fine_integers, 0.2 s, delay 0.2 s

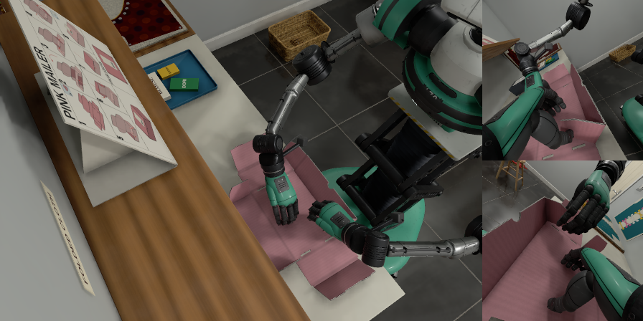R 510 -36 817, 2 0 -100, 9 100 1, 74, tips 16 2 124, 21 91 125, 4 90 125, -12 92 122, -27 93 108. L 445 80 870, -11 -22 -97, -10 97 -21, 44, tips 14 -17 124, 21 -76 126, 4 -77 125, -12 -77 121, -27 -79 109. Base. Camera 876 307 1884, -27 -43 -86, -86 52 1
51014,-3586,81669,1409,31176,67,7381,1568,183,12429,2107,9090,12527,406,9038,12471,-1245,9162,12155,-2732,9327,10772,44453,8028,87017,1402,-30035,3294,4441,1432,-1692,12395,2089,-7611,12558,403,-7655,12528,-1207,-7652,12129,-2746,-7875,10928,0,0,0

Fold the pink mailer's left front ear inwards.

50855,-3783,80549,1369,31251,32,7246,1455,331,12470,2115,9019,12546,440,9058,12506,-1250,9144,12156,-2803,9390,10784,40850,3976,86453,-371,-29899,3243,4258,1455,-1901,12367,2071,-7649,12555,401,-7639,12532,-1209,-7638,12126,-2750,-7875,10939,-9,-1,0
